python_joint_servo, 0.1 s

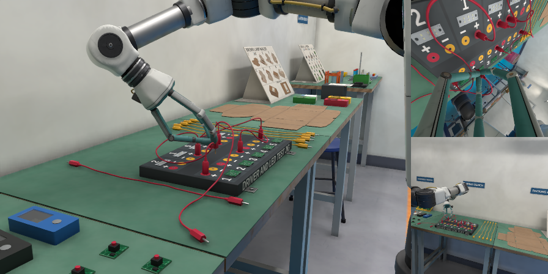R joints 111 17 -123 77 -60 112 11, 450 -144 885, -56 -46 -68, -52 -44 73, 2, tips 0 -4 197, 9 2 198, -9 3 198. Torso joints 253. Base. Camera 96 605 1102, 43 -87 -25, -90 -44 1
arm.servo_j([1.939, 0.299, -2.150, 1.341, -1.046, 1.951, 0.198])
arm.gripper.move(0.002)
arm.move_thumb(0.000, -0.004, 0.197)
arm.move_index(0.009, 0.002, 0.198)
arm.move_middle(-0.009, 0.003, 0.198)
torso.move(0.253)
base.move(0.000, 0.000, 0.000)

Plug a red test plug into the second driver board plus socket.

arm.servo_j([1.916, 0.296, -2.152, 1.338, -1.066, 1.932, 0.194])
arm.gripper.move(0.000)
arm.move_thumb(0.000, -0.002, 0.197)
arm.move_index(-0.004, -0.001, 0.193)
arm.move_middle(0.004, 0.001, 0.194)
